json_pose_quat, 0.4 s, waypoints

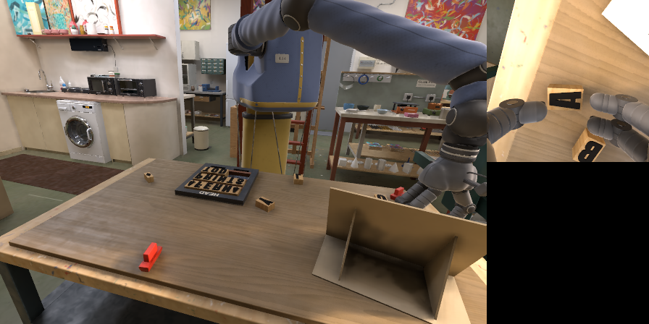R 967 41 930, -1 0 -100, -17 -99 1, 47, tips 0 -35 159, 15 34 161, -15 34 160. Base. Camera 1319 -521 1266, -90 23 -36, 23 97 3
{"arm": {"position": [0.967, 0.041, 0.930], "rotation": [0.003, 0.997, -0.083, -0.006], "gripper": 0.047, "thumb": [0.000, -0.035, 0.159], "index": [0.015, 0.034, 0.161], "middle": [-0.015, 0.034, 0.160]}, "base": [0.000, 0.000, 0.000]}

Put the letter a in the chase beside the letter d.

{"arm": {"position": [0.972, 0.042, 0.927], "rotation": [0.003, 0.997, -0.078, 0.000], "gripper": 0.048, "thumb": [0.000, -0.036, 0.159], "index": [0.015, 0.035, 0.161]}}
